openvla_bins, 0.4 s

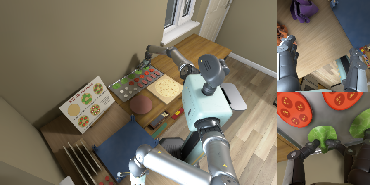R 82 -306 1816, -11 43 89, -91 31 -26, 13, tips 0 -18 143, 23 95 135, 0 12 143, -23 97 134. L -5 456 819, -1 64 77, -3 -77 64, 126, tips 0 76 145, 23 -74 147, 0 -74 147, -23 -74 147. Base. Camera 1216, 1 -64 -77

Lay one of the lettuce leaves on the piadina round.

128 129 129 128 128 128 43 128 126 129 128 134 124 128 131 129 128 131 126 128 128 128 128 128 128 255 128 128 128 128 128 128 128 128 128 128 128 128 128 128 128
